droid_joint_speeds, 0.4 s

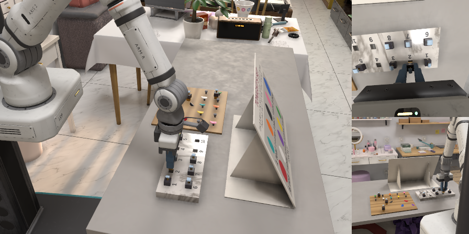R joints 19 41 109 1 29 166, 541 -164 63, 0 0 -100, -9 -100 0, 18. Torso joints 543. Base. Camera 606 -848 699, -6 82 -57, 100 9 1

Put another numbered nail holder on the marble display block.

[0.00, 0.08, -0.01, 0.00, -0.07, 0.00, 0.88, 0.000, 0.000, 0.000, 0.000]
